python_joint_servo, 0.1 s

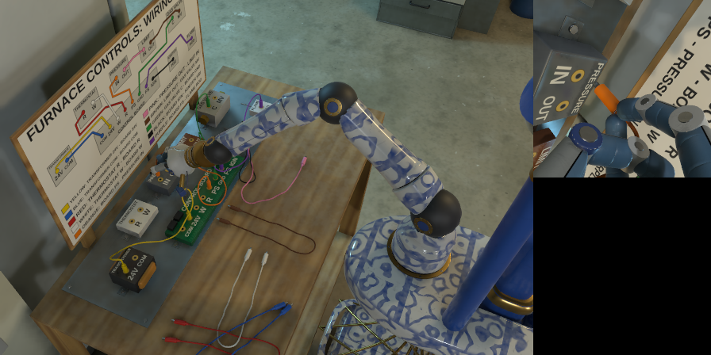R joints 18 56 36 83 64 -20 -85, 802 49 944, 79 4 -61, 60 3 80, 13, tips 0 28 102, 8 0 142, -7 -2 142. Torso joints 538. Base. Camera 127 798 2071, 26 -58 -77, -91 -42 1
arm.servo_j([0.322, 0.971, 0.629, 1.443, 1.111, -0.345, -1.488])
arm.gripper.move(0.013)
arm.move_thumb(0.000, 0.028, 0.102)
arm.move_index(0.008, 0.000, 0.142)
arm.move_middle(-0.007, -0.002, 0.142)
torso.move(0.538)
base.move(0.000, 0.000, 0.000)

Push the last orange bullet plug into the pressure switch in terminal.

arm.servo_j([0.277, 0.962, 0.565, 1.409, 1.284, -0.316, -1.628])
arm.move_index(-0.007, -0.002, 0.134)
arm.move_middle(0.007, -0.003, 0.135)
